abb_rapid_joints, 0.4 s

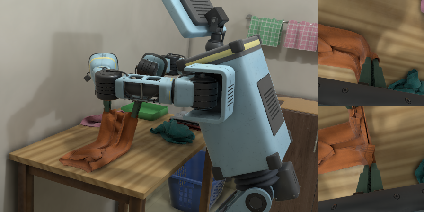R joints 112 9 -86 110 76 -99 101, 414 22 952, 22 -4 -97, -4 -100 3, 3. L joints 111 12 -81 74 -90 96 61, 546 22 954, -9 -7 -99, -3 -100 7, 3. Torso joints 417. Base. Camera -346 1576 1461, 37 -89 -26, -91 -41 8
T_ROB_R: MoveAbsJ [111.9,9.2,-85.5,109.8,75.5,-99.4,100.8], vmax, fine, tool0;
T_ROB_R: g_MoveTo 3.2;
T_ROB_L: MoveAbsJ [111.3,11.7,-81.0,73.9,-90.1,95.5,60.6], vmax, fine, tool0;
T_ROB_L: g_MoveTo 3.2;
Set_torso [416.6];
Set_base [0.0,0.0,0.0];

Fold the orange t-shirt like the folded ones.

T_ROB_R: MoveAbsJ [111.9,9.0,-85.5,109.6,75.5,-99.5,100.9], vmax, fine, tool0;
T_ROB_R: g_MoveTo 0.0;
T_ROB_L: MoveAbsJ [111.3,11.9,-81.0,74.1,-90.1,95.5,60.5], vmax, fine, tool0;
T_ROB_L: g_MoveTo 2.8;
Set_base [0.0,3.0,0.0];
